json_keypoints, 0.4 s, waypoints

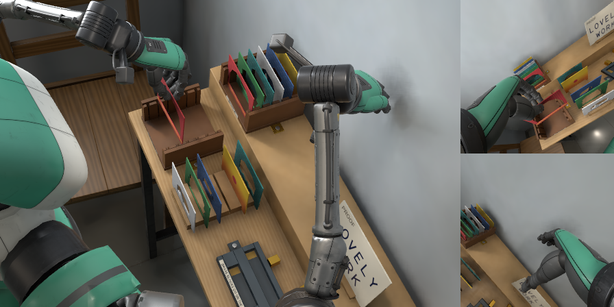R 552 -215 357, 0 0 -100, 100 0 0, 96, tips 15 -12 123, 21 106 124, 4 106 125, -13 107 122, -28 104 102. L 433 77 211, 1 -13 -99, -92 38 -6, 0, tips 15 -39 124, 21 -54 126, 4 -53 125, -13 -50 122, -28 -50 109. Camera -35 -508 1254, 38 34 -86, 74 -66 7
{"right": {"points": [552.0, -214.9, 477.2, 493.8, -214.8, 357.3, 609.8, -214.7, 357.1], "thumb": [14.9, -12.0, 123.1], "index": [21.1, 105.6, 124.2], "middle": [3.9, 106.3, 125.3], "ring": [-12.6, 106.7, 121.6], "little": [-28.1, 104.3, 102.2]}, "left": {"points": [432.1, 92.5, 330.0, 423.7, 81.1, 210.5, 442.1, 73.4, 211.6], "thumb": [15.2, -39.2, 124.4], "index": [21.3, -54.5, 125.9], "middle": [4.0, -53.2, 125.2], "ring": [-12.5, -50.3, 121.8], "little": [-28.0, -50.4, 108.7]}}

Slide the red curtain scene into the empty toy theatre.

{"right": {"points": [551.9, -215.1, 476.8, 493.8, -215.0, 356.8, 609.8, -215.0, 356.7]}, "left": {"points": [423.5, 126.6, 327.9, 414.8, 115.3, 208.3, 433.1, 107.3, 209.5], "thumb": [15.2, -41.2, 123.4], "index": [21.2, -52.7, 125.3], "middle": [4.1, -52.3, 125.6], "ring": [-12.9, -50.5, 121.7], "little": [-27.9, -50.4, 108.7]}}
